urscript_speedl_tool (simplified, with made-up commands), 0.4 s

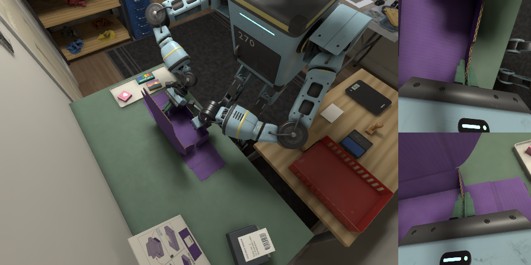R -147 809 568, -62 63 -47, -60 0 80, 3. L 27 822 503, -22 93 28, 80 1 60, 3. Base. Camera 857, 4 87 48, 100 -4 0

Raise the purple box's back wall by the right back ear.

right: speedl(in_tool([-0.001, -0.001, -0.001, -0.01, 0.00, 0.01]), a=5)
right: rq_move(255)
left: speedl(in_tool([0.000, -0.001, 0.000, -0.01, 0.00, -0.01]), a=5)
left: rq_move(198)
set_base([0.000, 0.000, 0.000])
